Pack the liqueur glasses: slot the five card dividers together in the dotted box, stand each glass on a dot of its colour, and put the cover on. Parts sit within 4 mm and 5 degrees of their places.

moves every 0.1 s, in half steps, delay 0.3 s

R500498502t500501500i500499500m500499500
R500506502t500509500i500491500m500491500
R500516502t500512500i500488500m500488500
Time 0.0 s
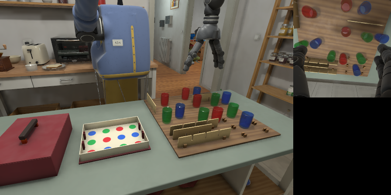C524 R570544433500600501594500533152t500408677i515590678m485590678e464430424

R500516502t500511500i500489500m500489500
R501508504t500509499i500490499m500490499
Rt500507499i500489499m500489499
Rt500506500i500489500m500489500
Rt500506500i500488500m500488500
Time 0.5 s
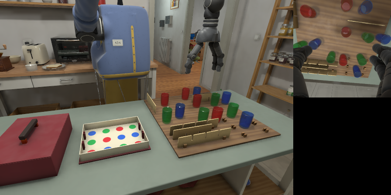C524 R570547432500600501594500533134t500421677i515577679m485577679e464432423

Rt500507500i500488500m500488500
Rt500508500i500488500m500488500
R501496504t500508500i500488500m500488500
Rt500509500i500488500m500488500
Rt500509500i500488500m500488500
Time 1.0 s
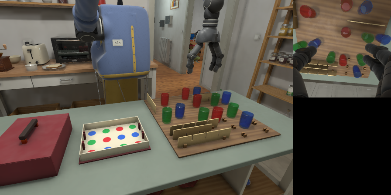C524 R570547433500600501594500533106t500431677i515560678m485560678e464432423

Rt500509500i500488500m500488500
R500498502t500509500i500488500m500488500
Rt500510500i500488500m500488500 B500501501
Rt500511500i500488500m500488500 B500507510
Rt500512500i500488500m500488500 B501517524
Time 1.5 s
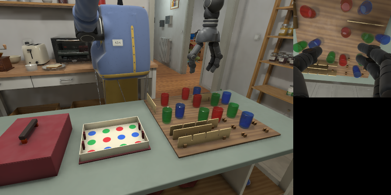C524 R570547433500600501594500533076t500444677i515542678m485542678e464432423

Rt500512500i500488500m500488500 B501524535
Rt500512500i500489500m500489500 B500524534
Rt500512500i500495500m500495500 B500515520
Rt500512500i500496500m500496500
Rt500512500
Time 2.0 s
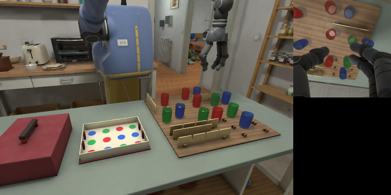C524 R588547445500600501591500540041t500461677i515525678m485525678e480432426

Rt500503499i500495499m500495499
Rt500501500i500499500m500499500
Rt500503499i500498499m500498499
Rt500512497i500494498m500494498
Rt500504500i500501500m500501500
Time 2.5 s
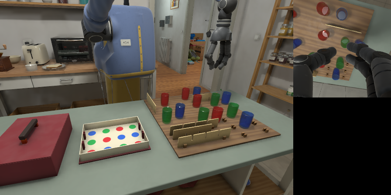C524 R591546448500600501591499542021t500475676i515518678m485518678e487432427

Rt500502499i500498499m500498499
Rt500497502i500504501m500504501
Rt500499501i500501501m500501501
R496500493500494500500t500501500i500500501m500500501
R488504476500488500500t500500501i500501501m500501501
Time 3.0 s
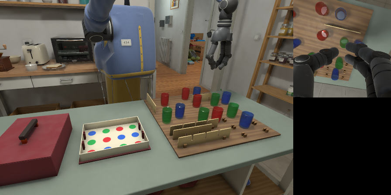C524 R592547448500600501591500542013t500481675i515516677m485516677e488432428

R477508456500478500500t500503499i500498499m500498499
R467510440500470500500t500510496i500492497m500492497
R463512431498466500500t500501500i500499500m500499500
R462512427498464500500t500504499i500497499m500497499e466494485
R465512428500464500500t500495503i500503502m500503502e468494487
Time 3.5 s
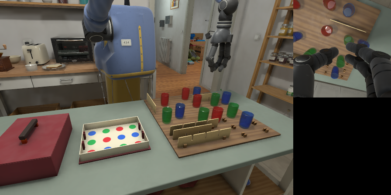C524 R589548441500600501585500553013t500481676i515517678m485517678e484432426

R465512430500466500500t500498501e470498485
R465514430498464500500e472500486
R465512428498464500500e474498488
R465512430498466500500e474500488
R465512430498466500500e477500489
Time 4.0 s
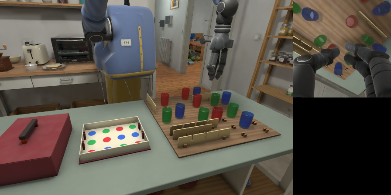C524 R578552421500600501562499578010t500483676i515515678m485515678e474430421

R465512428498464500500e479502491
R465510428498464500500e479502491
R465512430500464500500e481502490
R465512430498466500500
R465512430498466500500e481518480
